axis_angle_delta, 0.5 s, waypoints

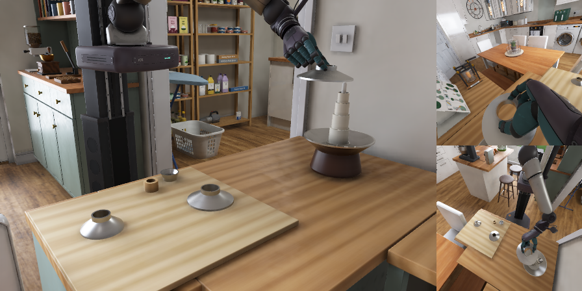R 736 73 313, 69 19 -70, 26 -96 0, 30, tips 13 15 124, 15 76 125, 7 45 62, -10 43 56, -22 41 51. Camera 1086 -808 393, -59 75 -31, 79 62 0

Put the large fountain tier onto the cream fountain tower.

position: 1.8 10.1 -0.2; rotation: 0.02 -0.02 1.00 9.9; gripper: 1.5; thumb: 0.3 2.3 -0.4; index: 0.3 -2.2 -0.5; middle: 0.0 0.0 0.0; ring: 0.0 0.0 0.0; little: 0.1 -0.1 0.1
